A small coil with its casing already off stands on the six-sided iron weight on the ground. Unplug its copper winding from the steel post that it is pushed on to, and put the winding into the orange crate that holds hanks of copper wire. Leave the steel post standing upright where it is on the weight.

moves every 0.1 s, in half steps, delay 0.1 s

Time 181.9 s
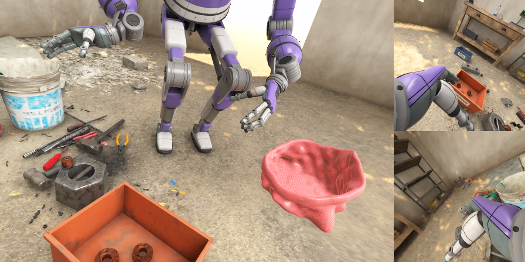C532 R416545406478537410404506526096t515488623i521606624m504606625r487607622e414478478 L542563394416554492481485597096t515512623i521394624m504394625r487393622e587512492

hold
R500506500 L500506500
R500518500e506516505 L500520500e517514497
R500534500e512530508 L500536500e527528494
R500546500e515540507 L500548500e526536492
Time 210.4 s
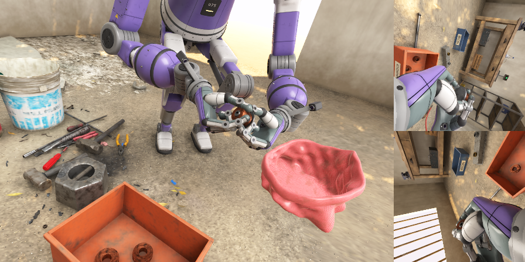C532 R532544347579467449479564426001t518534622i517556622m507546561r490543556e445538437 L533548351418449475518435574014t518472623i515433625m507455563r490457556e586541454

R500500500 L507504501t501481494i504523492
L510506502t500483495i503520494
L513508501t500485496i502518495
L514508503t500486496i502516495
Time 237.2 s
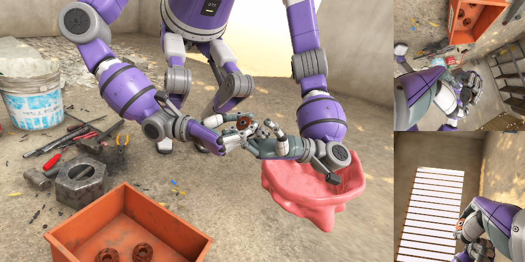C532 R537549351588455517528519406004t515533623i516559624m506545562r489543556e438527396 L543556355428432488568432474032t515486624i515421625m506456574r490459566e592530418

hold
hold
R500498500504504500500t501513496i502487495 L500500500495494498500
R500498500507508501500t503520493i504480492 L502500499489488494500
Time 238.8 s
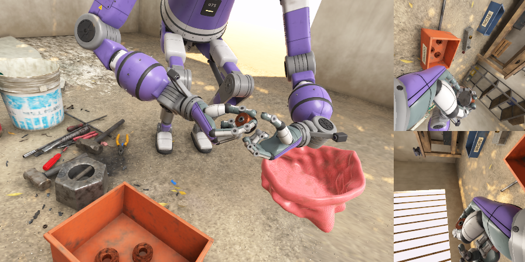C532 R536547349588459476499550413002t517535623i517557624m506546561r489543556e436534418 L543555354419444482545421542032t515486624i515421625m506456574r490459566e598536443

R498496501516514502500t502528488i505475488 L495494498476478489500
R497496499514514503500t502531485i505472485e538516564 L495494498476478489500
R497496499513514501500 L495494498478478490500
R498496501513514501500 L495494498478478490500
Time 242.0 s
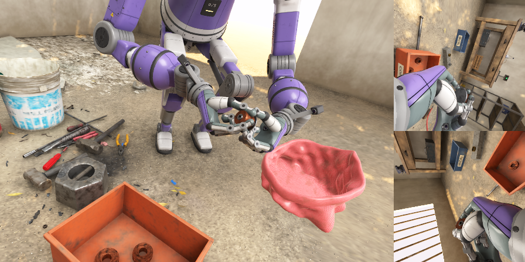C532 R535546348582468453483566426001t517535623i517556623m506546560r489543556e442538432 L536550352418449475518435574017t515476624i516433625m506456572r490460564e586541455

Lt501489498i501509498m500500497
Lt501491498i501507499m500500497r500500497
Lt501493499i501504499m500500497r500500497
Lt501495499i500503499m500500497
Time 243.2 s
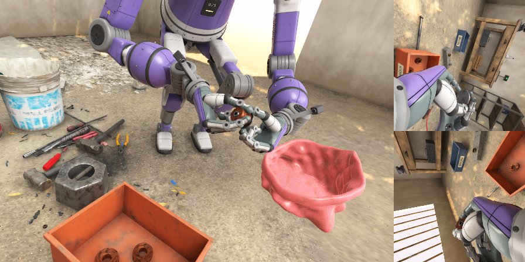C532 R532544347582468453483566426001t517535623i517556623m506546560r489543556e439536431 L536550352417450475517435574018t515476624i515431625m506456568r490459561e587541455

Lt500493499i501506499m500499500r500500499
Lt500502501i500498501m500500505r500501505
Lm500500506
Li499495501
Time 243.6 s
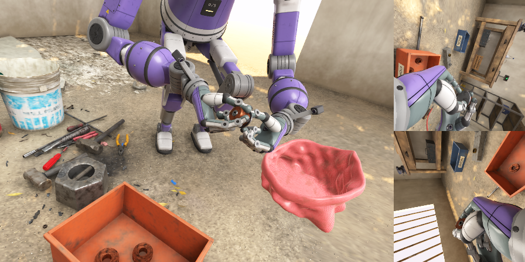C532 R532544347582468453483566426001t517535623i517556623m506546560r489543556e439536431 L536550352417449475517435574016t515475624i516431625m506457572r490460565e587541455

Li499498500
L500500500t500495500i500505500
Lt500493500
Li500506500
Lt499495500i500507500
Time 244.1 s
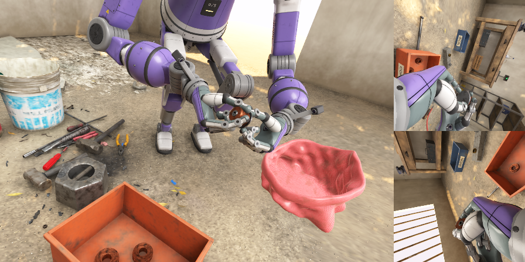C532 R532544347582468453483566426001t517535623i517556623m506546560r489543556e439536431 L536550352417449475517435574014t515473625i515432626m506456574r490460566e587541455

Lt499500500i500506500
Lt501490497i502511497m500500499r500500499
Lt502476491i504524490m500500497r500500497
Lt504466485i507533483
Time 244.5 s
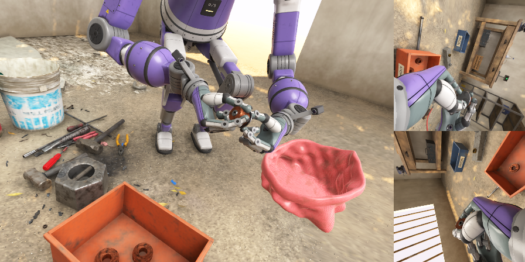C532 R532544347582468453483566426001t517535623i517556623m506546560r489543556e438536431 L537551352417450475517435574008t515469625i515436626m506456574r490460566e587541455

Lt503474487i506532483m500500497r500500497
Ri504478489 Lt502485492i505527486m500500497r500500497
Lm500500497r500500497
Lt498515507i499494502m500500504r500500504
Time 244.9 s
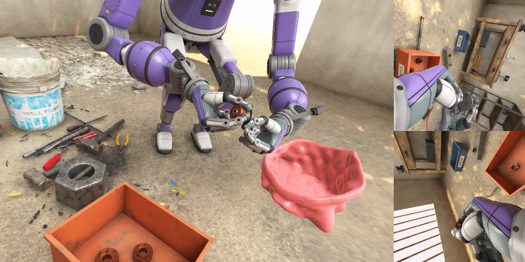C532 R532544348582468453484566427000t521535623i517554623m506546560r489543556e438536431 L536551351417450474517434573000t517450618i517443624m507456571r490459562e586541455

Rt497531485 Lt498511507
R500500500500500500500 L500500500500500500500t498509506
Lt499500502i499498500
Lt501492498i501508498m500500499
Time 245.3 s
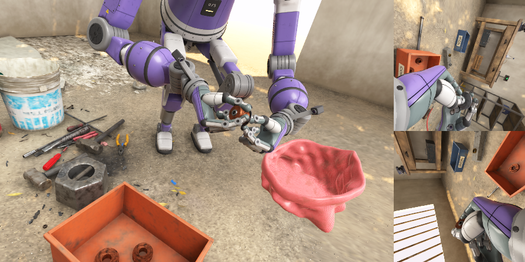C532 R532544347582468453483566427000t520535623i517554623m506546560r489543556e438536431 L536551352417450475517434573000t515461624i516439625m507456574r490460566e587541455

Lt503478491i504523492m500500497r500500497
Rt497532484i505477488 Lt504469483i506533484
R500500500 Lt503477487i504526487m500500497r500500497
Lt501487493i501517492m500500497r500500497
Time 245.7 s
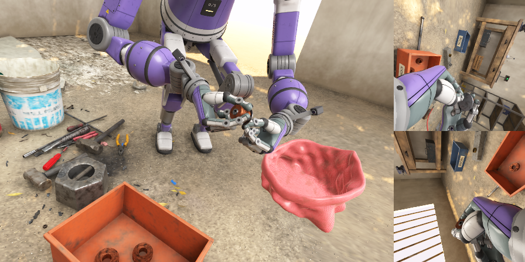C532 R532544347582468453484566427000t520535623i517554623m506546560r489543556e439536431 L536551352417450474517434573000t516452622i518443625m507456572r490459564e586541455

Lt500508502i498495501m500500503r500500503
Li499498501m500500503r500500503
Lt500505501i500499501m500500501r500500501
Lt501499499i501502499m500500497r500500498
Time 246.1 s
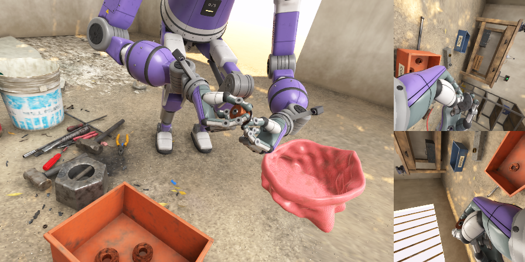C532 R532544347582468453483566427000t519534623i517554623m506546560r489543556e438536431 L536551351417450474517434573000t515456623i516441625m507456573r490460565e586541455

Lt501492497i501508497r500500497
L500500500i501507497
L503500501t500502500i500502499m500500501r500500501
Rt497532484 L503500503t500513502i500495501m499500502r500500503
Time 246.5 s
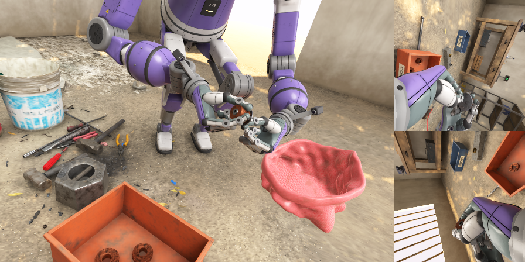C532 R532544348582468453484566427001t519534623i517554623m506546560r489543556e438536431 L536551351417450474517434573000t515454622i516442625m507456570r490459562e586541455

L506500504t500520503i499488502m499501503r500500504
L503498503t500514502i499492502m500500502
L503498501t500512501i499490501m500500502
L501498502t500504500i500497500
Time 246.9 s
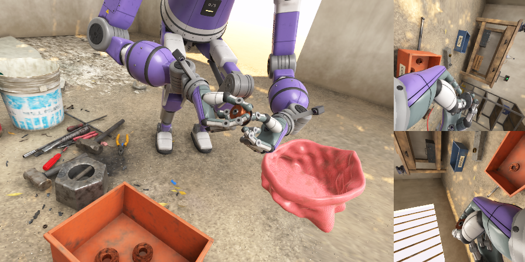C532 R532544347582468453483566427001t518534623i517554623m506546560r489543556e439536431 L537551352417450475517434573011t515471624i515433626m506457573r490460566e587541455

L501498502t500507500i500493500
Lt500502500i500499500
L500498500t500506500i500494500
Lt500508500i499492500
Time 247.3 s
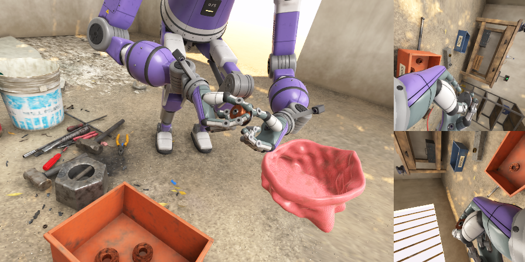C532 R532544347582468453483566427001t518534623i517554623m506546560r489543556e439536431 L537550352417450474517434573020t515477624i515428626m506456574r490459566e587541456

Lt500507500
Li500496499
Li500500499
Rt496533484i504478489
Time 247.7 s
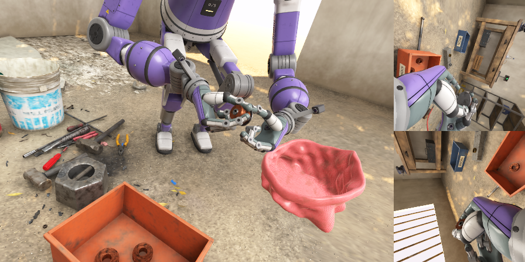C532 R532544347582468453483566427001t518534623i517554623m506546560r489543556e439536431 L537550352417450474517434573030t515483624i515420626m506456574r490459566e587541456

hold
hold
Li500501500
hold
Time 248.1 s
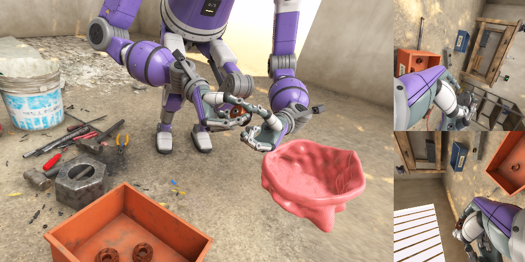C532 R532544347582468453483566427001t516534623i518554623m506546560r489543556e439536431 L537550352417450474517434573030t515484624i515421626m506456574r490459566e587541456

hold
L495496498
L490494496
L487492495
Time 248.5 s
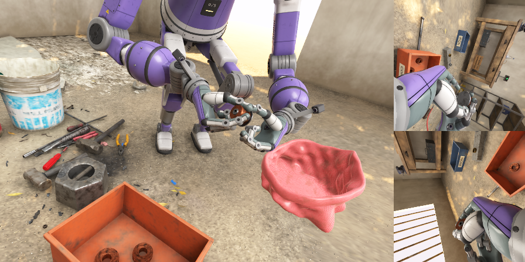C532 R532544347582468453483566427001t516534623i518554623m506546560r489543556e439536431 L537550352417450474517434573030t515484624i515422626m506456574r490459566e587541456

Rt499533483 L485490495
L488492497
L490494498
L495498498
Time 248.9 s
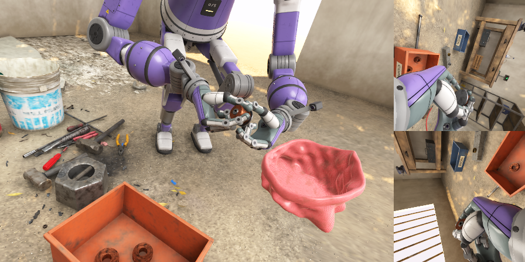C532 R532544347582468453483566427001t516534623i518554623m506546560r489543556e439536431 L534548351417450474517434573030t515484624i515422626m506456574r490459566e587541455

Ri503479490
hold
Lt500498500i500503500
Lt500495500i500505500
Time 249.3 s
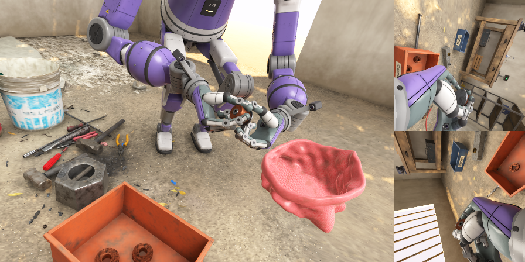C532 R532544347582468453483566427001t516534623i517554623m506546560r489543556e439536431 L533548351417450474517434573030t515484624i515422626m506456574r490459566e586541455

Li500505500
Lt500496500i500506500
Lt500501500i500506500
L500500500i500506500
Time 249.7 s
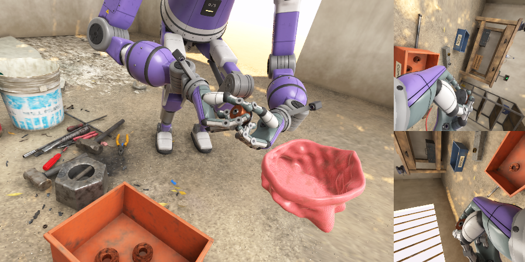C532 R532544347582468453483566427001t516534623i517554623m506546560r489543556e439536431 L533548351417450475517434573024t515481624i515428626m506456574r490459566e586541455

Li500506500
Li500506500
Lt500497500i500504499
Lt501490499i501509497m500500498r500500498
Lt501483497i502515495m500500497r500500497
Lt501482496i502516495
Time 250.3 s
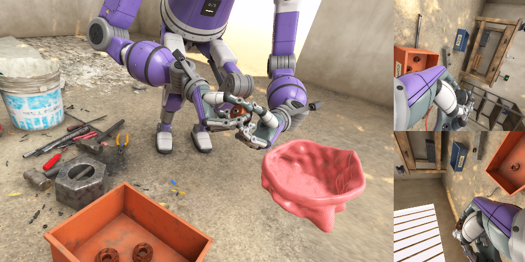C532 R532544348582468453484566427001t516534623i517554623m506546560r489543556e439536431 L533548351417450475517434573020t515481624i515434625m506456573r490459565e586541455

Lt501482496i502517495m500500497r500500497
Lm500500497r500500497
Lt502484497m500500497
Rt500534483 Li503516495m500500497r500500497
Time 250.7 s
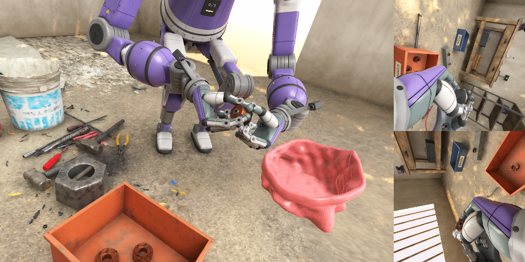C532 R532544347582468453483566427001t516534623i517554623m506546560r489543556e439536431 L533548351417450475517434573018t514479624i515435625m506456570r490459562e586541455

hold
Lt502483496i503517495m500500497r500499497
L505504502
L510506504t502482496i502518494m500500497r500499498
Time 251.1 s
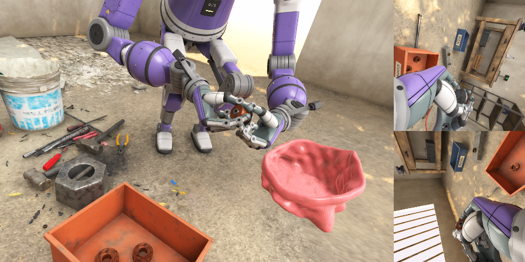C532 R532544347582468453483566427001t516534623i517554623m506546560r489543556e439536431 L533548351417450475517434573019t515479624i516435625m506456567r490459559e586541455

L512508503
L514508503m500499498r500499498
L514508503
hold
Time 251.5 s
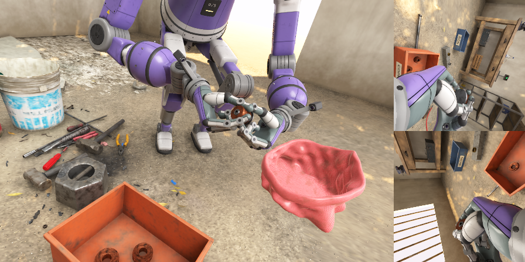C532 R533544348582468453484566427001t516534623i517554623m506546560r489543556e439536431 L534548351417450475518435574019t515479624i515435625m506456564r490458557e586541455

hold
L512508503
L517510504
hold
